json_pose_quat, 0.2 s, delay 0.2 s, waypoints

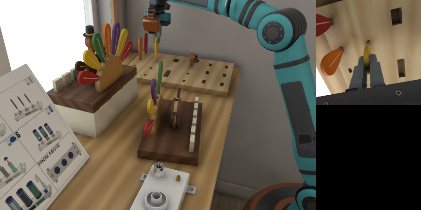R 808 -360 135, 0 0 -100, -100 -3 0, 7. Base. Camera 395 855 554, 27 -82 -51, -95 -33 3
{"arm": {"position": [0.808, -0.360, 0.135], "rotation": [0.001, 0.717, -0.697, 0.002], "gripper": 0.007}, "base": [0.000, 0.000, 0.000]}

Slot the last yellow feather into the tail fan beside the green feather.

{"arm": {"position": [0.763, -0.255, 0.185], "rotation": [-0.067, 0.725, -0.679, -0.088], "gripper": 0.000}, "base": [0.000, 0.000, 0.001]}
